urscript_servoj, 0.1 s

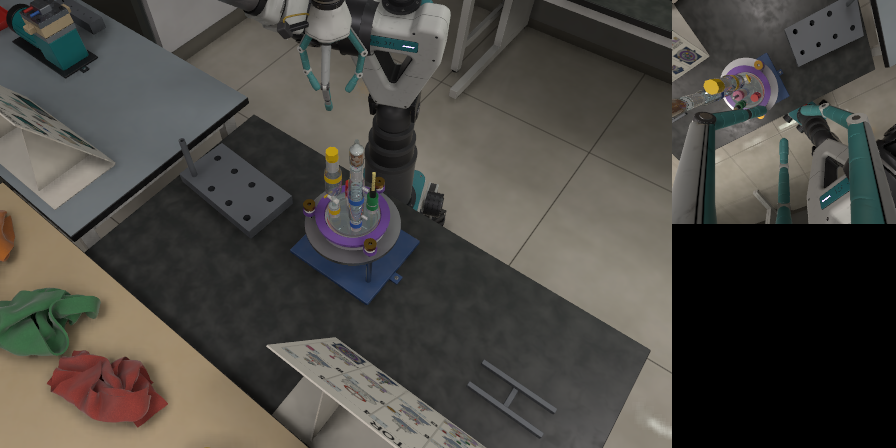R joints 147 38 -94 110 -46 101 65, 340 -74 400, -1 0 -100, -98 -17 1, 60, tips 0 -37 199, 31 18 200, -31 18 199. Torso joints 221. Base. Camera 1116 190 1130, -54 -18 -82, -29 96 -2
servoj([2.5624, 0.6644, -1.6321, 1.9175, -0.7985, 1.7662, 1.1357])
rq_move(168)
set_thumb([0.000, -0.037, 0.199])
set_index([0.031, 0.018, 0.200])
set_middle([-0.031, 0.018, 0.199])
set_torso([0.221])
set_base([0.000, 0.000, 0.0000])

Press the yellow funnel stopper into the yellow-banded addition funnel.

halt
